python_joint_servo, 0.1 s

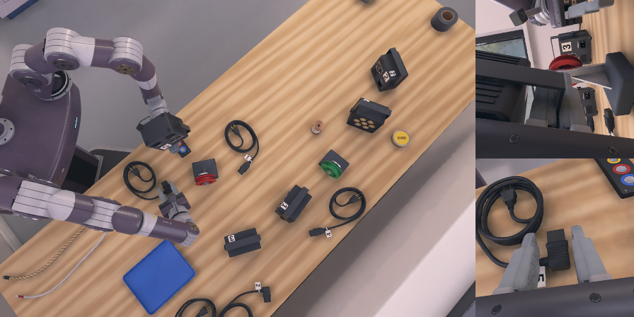R joints 7 75 33 26 -141 -96 -149, 453 -94 41, -54 69 -48, 79 61 0, 38. L joints 8 61 32 93 -68 -93 64, 475 41 116, 51 -86 1, 30 17 -94, 7. Torso joints 730. Base. Camera 746 -254 1215, -4 25 -97, 99 11 -1
right.servo_j([0.116, 1.308, 0.572, 0.454, -2.463, -1.677, -2.595])
right.gripper.move(0.038)
left.servo_j([0.146, 1.061, 0.554, 1.629, -1.190, -1.615, 1.119])
left.gripper.move(0.007)
torso.move(0.730)
base.move(0.000, 0.000, 0.000)

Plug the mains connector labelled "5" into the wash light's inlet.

right.servo_j([0.116, 1.335, 0.560, 0.442, -2.462, -1.675, -2.596])
left.servo_j([0.147, 1.056, 0.554, 1.633, -1.190, -1.612, 1.119])
left.gripper.move(0.000)
